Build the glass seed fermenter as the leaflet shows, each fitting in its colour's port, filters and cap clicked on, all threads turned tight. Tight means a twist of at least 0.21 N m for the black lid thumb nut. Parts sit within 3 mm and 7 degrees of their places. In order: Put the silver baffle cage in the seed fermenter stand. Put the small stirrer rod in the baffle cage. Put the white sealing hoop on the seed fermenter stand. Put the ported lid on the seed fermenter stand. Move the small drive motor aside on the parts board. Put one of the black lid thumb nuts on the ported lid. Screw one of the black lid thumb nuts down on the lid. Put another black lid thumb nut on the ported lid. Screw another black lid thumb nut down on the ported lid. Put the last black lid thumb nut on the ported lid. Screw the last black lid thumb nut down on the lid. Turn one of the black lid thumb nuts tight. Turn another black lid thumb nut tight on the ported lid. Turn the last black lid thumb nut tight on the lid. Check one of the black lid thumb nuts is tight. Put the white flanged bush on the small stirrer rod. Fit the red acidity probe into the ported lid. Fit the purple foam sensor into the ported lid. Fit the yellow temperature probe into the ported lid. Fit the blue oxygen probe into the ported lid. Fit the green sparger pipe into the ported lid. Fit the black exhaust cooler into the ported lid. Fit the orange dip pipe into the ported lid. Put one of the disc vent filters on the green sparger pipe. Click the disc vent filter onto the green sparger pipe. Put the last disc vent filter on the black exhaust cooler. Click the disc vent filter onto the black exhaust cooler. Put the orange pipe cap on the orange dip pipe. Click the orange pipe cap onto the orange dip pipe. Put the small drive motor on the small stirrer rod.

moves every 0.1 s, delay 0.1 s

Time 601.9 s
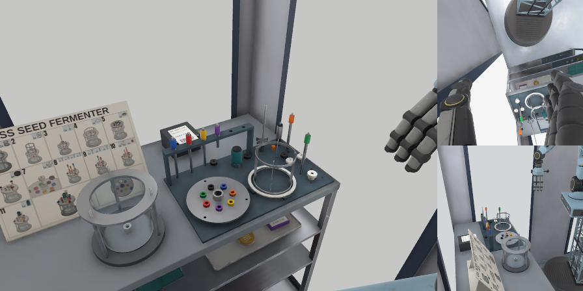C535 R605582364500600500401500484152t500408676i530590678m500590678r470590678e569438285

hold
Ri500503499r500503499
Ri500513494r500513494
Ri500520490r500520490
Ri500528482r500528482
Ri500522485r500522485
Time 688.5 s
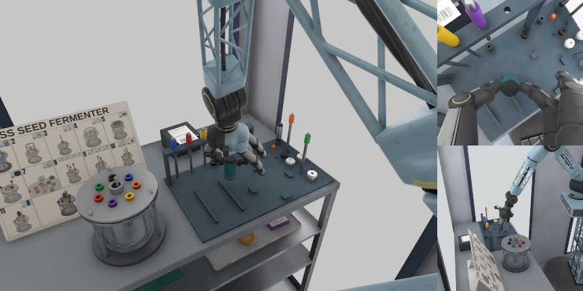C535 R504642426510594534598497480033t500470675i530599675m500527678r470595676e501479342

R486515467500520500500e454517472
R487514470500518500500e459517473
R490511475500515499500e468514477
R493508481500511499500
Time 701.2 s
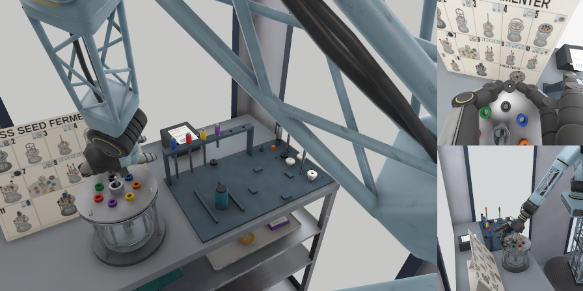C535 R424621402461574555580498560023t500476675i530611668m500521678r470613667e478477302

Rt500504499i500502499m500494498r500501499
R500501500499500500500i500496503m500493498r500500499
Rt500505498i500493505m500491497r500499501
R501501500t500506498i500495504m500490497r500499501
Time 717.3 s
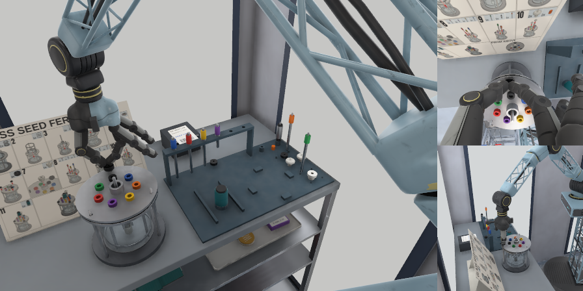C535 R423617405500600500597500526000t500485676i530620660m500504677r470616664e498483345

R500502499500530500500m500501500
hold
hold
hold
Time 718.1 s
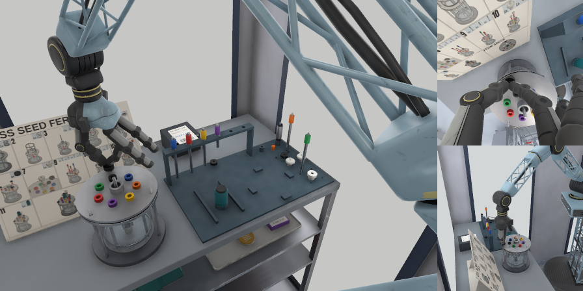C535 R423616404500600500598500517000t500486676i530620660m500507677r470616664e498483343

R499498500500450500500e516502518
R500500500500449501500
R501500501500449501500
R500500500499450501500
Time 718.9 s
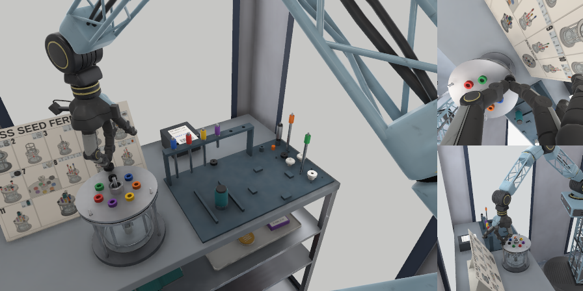C535 R423615404500600500496500600000t500486676i530620660m500507678r470616664e509486356

R500501500500449500500
R501500500500449500500
R500499499500450500500
R500500500500451500500
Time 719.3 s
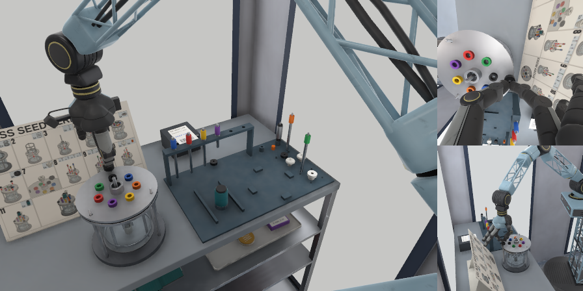C535 R423615404500600500431500573000t500486676i530620660m500507678r470616664e515489363

R500500500499451500500e514512517
R500500500499452500500
R500500500500452500500
R500500499500451501500
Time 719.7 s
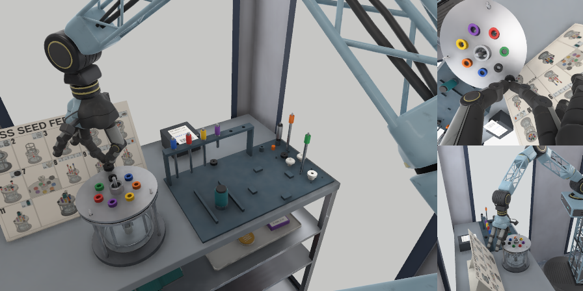C535 R423615404500600500402501521000t500486676i530620660m500507678r470616664e518493368

R500500499500451501500e514514515
R501500500500452500500
R500500500500452500500
R500500499500453500500
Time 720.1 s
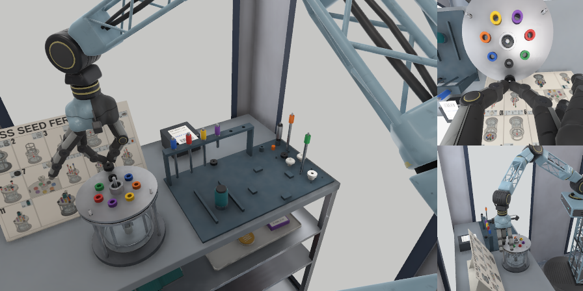C535 R423615404500600500411500453000t500486676i530620660m500507678r470616664e523498374

R501500499500453500500e511514513
R501500500500453500500
R500500501500453501500
R500500500500454501500
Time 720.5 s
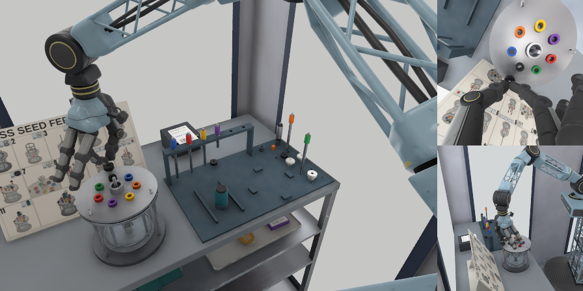C535 R423615404500600500468500405000t500486676i530620660m500507678r470616664e528505380

R501502500500454500500e509516511
R501505499500453500500
R500507500500461500500
R500506500500493500500
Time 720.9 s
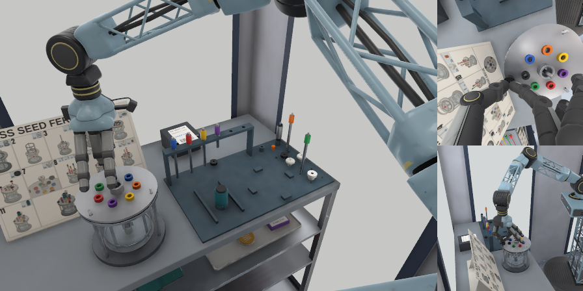C535 R423616404500600500525500403000t500486676i530620660m500507678r470616664e530510383

R500505499500526500500e496496497
R500504500500543500500e495491494
R499504500500547500500e493489492
R499504500500548499500
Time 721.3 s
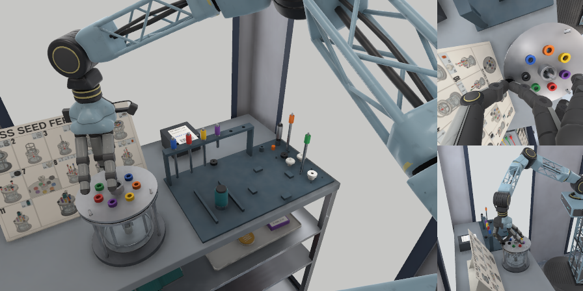C535 R423618404500600500508500400000t500486676i530620660m500506677r470616664e530509383

R499504500500548499500
R500504500500548500500
R500504501500549500500e491488490
R500504501500549500500e491489490
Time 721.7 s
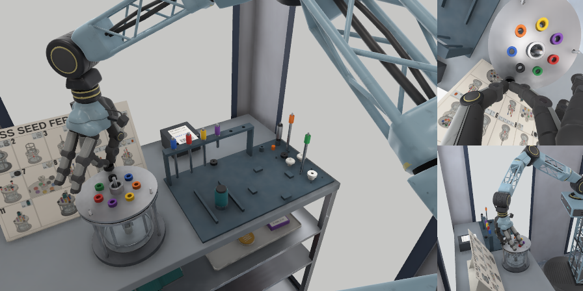C535 R423618404500600500446500416000t500486676i530620660m500506677r470616664e526503378

R500504501500549500500e490489489
R500504501500550500500e489488488
R500504501500550500500
R501504501500550500500
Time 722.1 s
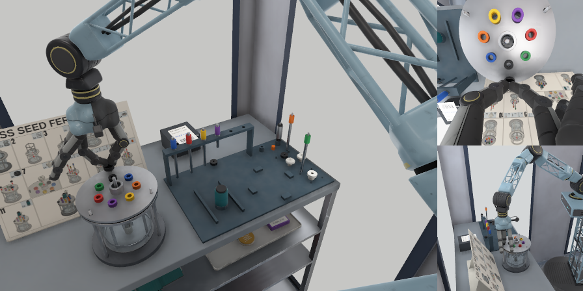C535 R423618404500600500403500478000t500486676i530620660m500506677r470616664e521497372

R501504501500550500500
R501504501499550499500
R501505501499550499500e487493488
R501505501500551499500e488492487
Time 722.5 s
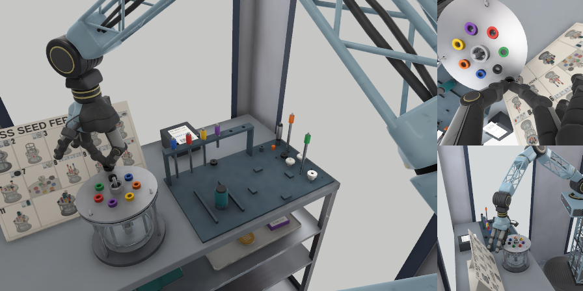C535 R423618404500600500410500545000t500486676i530620660m500506677r470616664e515492366

R502505501501552500500e487491486
R502505501500552500500
R502505500500552499500
R502505500500552499500
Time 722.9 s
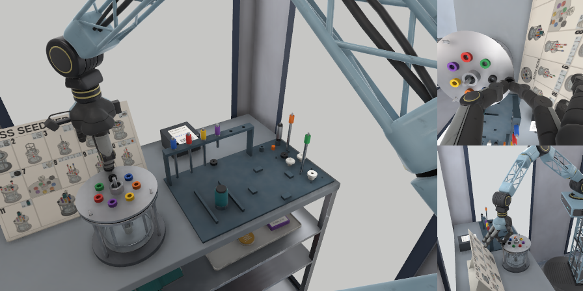C535 R423618404499600500453500588000t500486676i530620660m500506677r470616664e512489361

R502505500500552499500
R502505500500551500500
R502505500500552499500e486497486
R502505499500552499500
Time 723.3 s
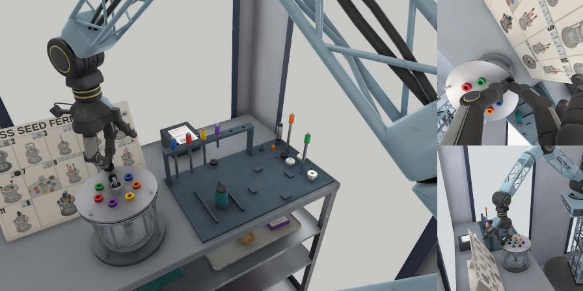C535 R423618404499600500523500597000t500486676i530620660m500506676r470616664e506486354

R502505499500552499500
R502505499500552499500
R502505499500552499500
R501504499500552500500
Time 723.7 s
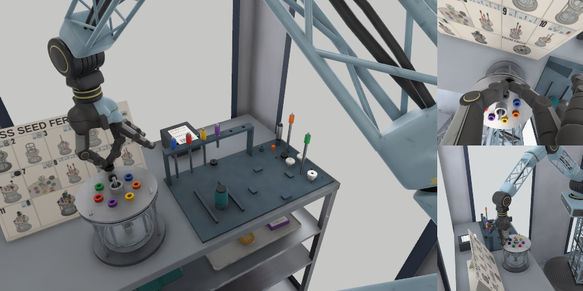C535 R423617404500600500581500558000t500486676i530620660m500506676r470616664e500484348

R501503499500552500500
R501502499500547499500m500498501e487500487
R500502499500530499500m500500501
hold
